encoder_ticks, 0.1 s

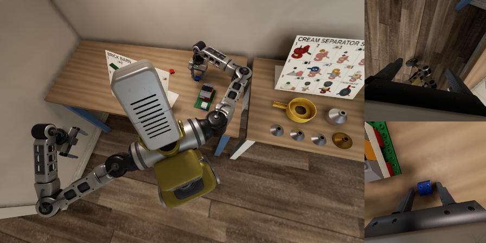R joints 81 56 -80 83 -86 95 -108, 473 -320 23, -13 12 -98, 70 72 0, 56. L joints 112 101 -83 123 -78 116 -99, 256 430 152, 0 0 -100, 83 -55 0, 110. Torso joints 250. Base. Camera -168 -44 907, 40 -6 -92, -37 -92 -10
2974,2681,1136,2990,1074,3133,814,56,3317,3201,1104,3449,1165,3365,919,110,250,0,0,2048

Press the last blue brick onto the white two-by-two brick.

2971,2683,1136,2991,1073,3130,813,56,3317,3201,1104,3450,1165,3364,919,110,250,0,0,2048
